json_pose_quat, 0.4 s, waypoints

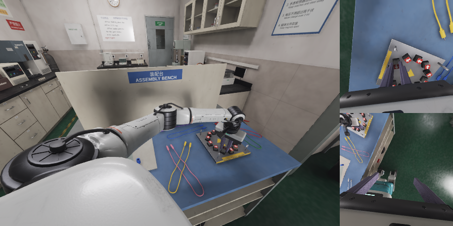R 335 -164 525, 0 0 -100, 0 -100 0, 128. L 641 246 57, 20 4 -98, -17 99 0, 19. Base. Head 54 32. Camera 123 72 574, 50 68 -53, 81 -59 0
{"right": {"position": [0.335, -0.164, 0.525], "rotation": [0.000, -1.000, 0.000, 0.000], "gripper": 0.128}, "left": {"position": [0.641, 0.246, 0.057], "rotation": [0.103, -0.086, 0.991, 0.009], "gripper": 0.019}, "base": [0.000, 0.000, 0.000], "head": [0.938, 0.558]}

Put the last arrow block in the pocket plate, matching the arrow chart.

{"left": {"position": [0.641, 0.246, 0.045], "rotation": [0.104, -0.086, 0.991, 0.009], "gripper": 0.000}}
